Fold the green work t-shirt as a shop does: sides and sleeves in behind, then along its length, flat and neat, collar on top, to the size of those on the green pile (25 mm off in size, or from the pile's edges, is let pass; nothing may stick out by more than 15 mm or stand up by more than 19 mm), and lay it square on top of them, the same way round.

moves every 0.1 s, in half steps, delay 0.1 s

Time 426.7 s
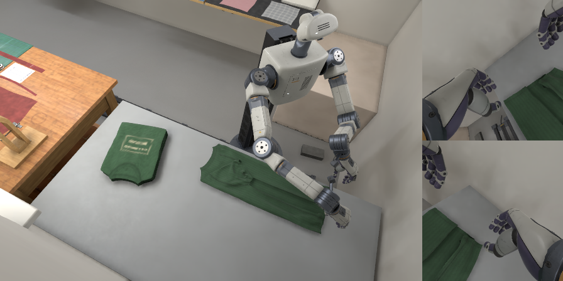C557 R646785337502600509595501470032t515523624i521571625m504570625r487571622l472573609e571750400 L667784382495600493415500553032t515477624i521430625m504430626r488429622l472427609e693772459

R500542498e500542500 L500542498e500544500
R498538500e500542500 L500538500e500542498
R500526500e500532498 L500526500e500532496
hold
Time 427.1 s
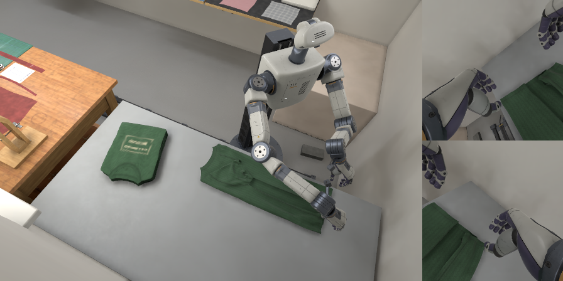C557 R646793337502600509595501470032t515523624i521571625m504570625r487571622l472573609e571758400 L667792382495600493415500553032t515477624i521430625m504430626r488429622l472427609e693780458

R500500500
hold
hold
hold
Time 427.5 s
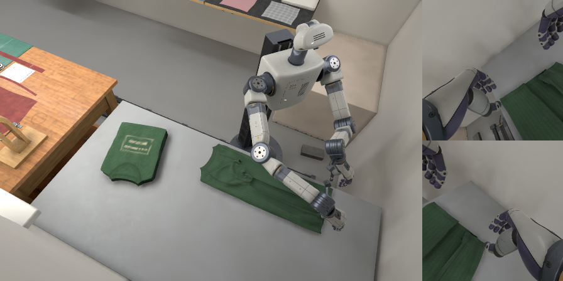C557 R646792337502600509595501470032t515523624i521571625m504570625r487571622l472573609e571758400 L667792382495600493415500553032t515477624i521430625m504430626r488429622l472427609e693780458

R498516500 L500516498
R494528500500500502500 L498530498500500502500
R490542500 L498542498
R490546498 L496548498
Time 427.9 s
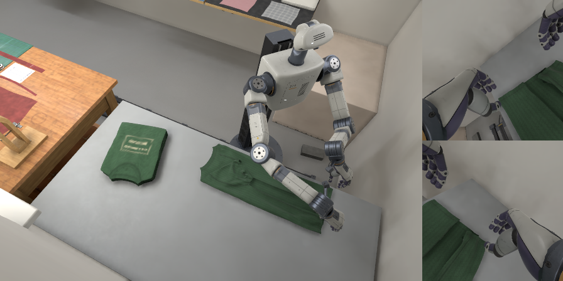C557 R645797337501600509595502470032t515523624i521571625m504570625r487571622l472573609e571761400 L666797382494600493415499553032t515477624i521430625m504430626r488429622l472427609e693783459

R490554498502502502500 L496554496502500502500
R490554498 L496556496
R492554500 L498554496500502502500
R490550500500500502500 L496552496500502502500
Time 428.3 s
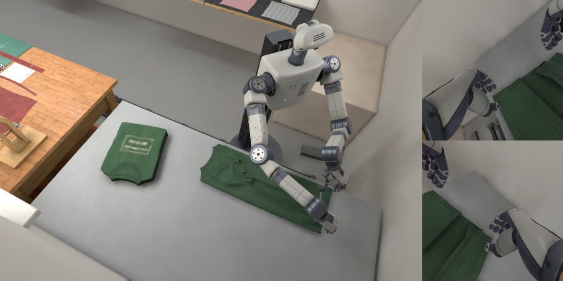C557 R643808337500600510595503469032t515523624i521571625m504570625r487571622l472573609e570765402 L666808381493600494415497553032t515477624i521430625m504430626r488429622l472427609e692787462

R492542500 L496544496
R494534500 L496536498500500502500
R496520500 L498522498
R498508500 Le506498500
